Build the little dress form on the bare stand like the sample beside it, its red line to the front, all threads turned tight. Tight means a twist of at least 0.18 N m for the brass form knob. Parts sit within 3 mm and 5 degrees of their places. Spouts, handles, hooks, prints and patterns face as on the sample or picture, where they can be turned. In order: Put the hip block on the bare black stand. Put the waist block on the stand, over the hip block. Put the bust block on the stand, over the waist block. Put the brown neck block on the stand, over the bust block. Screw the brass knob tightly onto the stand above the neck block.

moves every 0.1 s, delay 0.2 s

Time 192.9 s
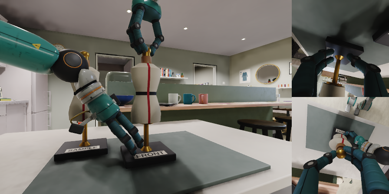C500 R501468336500600500420500440015t500483645i512515646m488516647e569421305 L491531331554582520450512586031t500525646i512476646m488476647e403465274 E481500

R499501500500507500500
R499501500500505500500t500531482i500478490m500474487
Lt500505501
hold
hold
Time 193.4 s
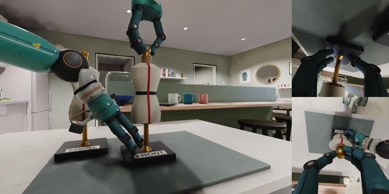C500 R501468335500600500413500451015t500483645i512515646m488516646e569421305 L491531331554582520450512586031t500525646i512476646m488476647e403465274 E481500

R499501500500500500500t500517493i500488496m500486495
R499501500500499500500t500499500i500499500m500499500
R499501500500499500500t500499500i500501500m500501500
R500501500500499500500t500498500i500503500m500502500
R500501501500498500500t500498500i500504500m500503500
R500501501500498500500t500493500i500510500m500509500
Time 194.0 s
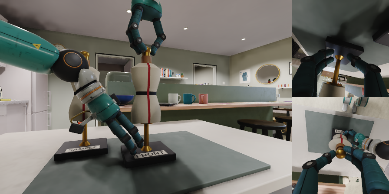C500 R501468335500600500414500449020t500480645i512516646m488518647e569421305 L491531331554581520450512586031t500525645i512476646m488476647e403465274 E481500

R499501501500498500500t500486500i500518500m500516499
R499500501500498500500t500489500i500513500m500512499
R500496501i500507500m500506500 L499502500
R501491500 L498500499t500505501
R502484500 L497493498
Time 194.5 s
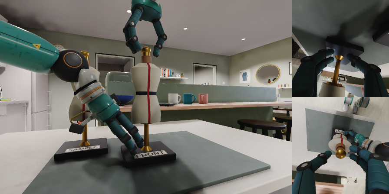C500 R501468336500600500416500446048t500467645i512532646m488532646e569422305 L491531331554582520450513586032t500525645i512476646m488476647e403465274 E481500

R505480501 L495484495499500500500
R518483501 L493474488t500499500
R533488502 L490468482t500497499
R544493503 L488467479t500496499e483477483
R546496503 L488470480e484479481
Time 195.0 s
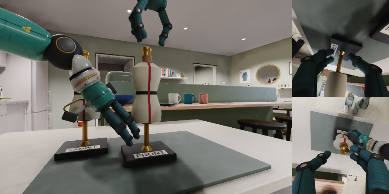C500 R509459336500600500416500446048t500467645i512532646m488532647e574420303 L488521326554582519450513586034t500528646i512476646m488476647e399459269 E481500

R537498503 L491477485
R524499502 L494487490
R511498501 L497493496
L499499499
hold
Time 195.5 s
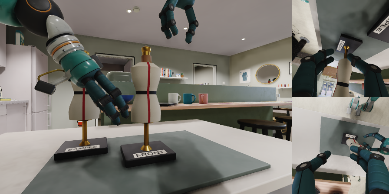C500 R525458337500600500416500446048t500467645i512532646m488532647e586423300 L484510319554582519450513586032t500525645i512476646m488476647e393452263 E481500

R500501500
hold
hold
hold
hold
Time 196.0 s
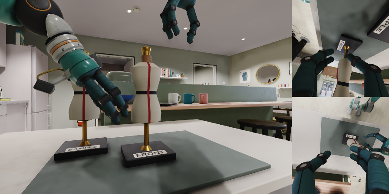C500 R526458337500600500416500446048t500467645i512532646m488532647e587423300 L484510319554582519450513586032t500525645i512476646m488476647e393452263 E481500

hold
hold
hold
hold
hold
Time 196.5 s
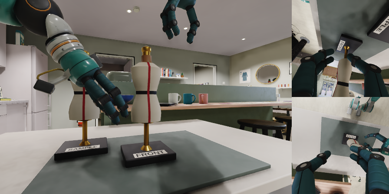C500 R526458337500600500416500446048t500467645i512532646m488532647e587423300 L484510319554582519450513586032t500525645i512476646m488476647e393452263 E481500

done
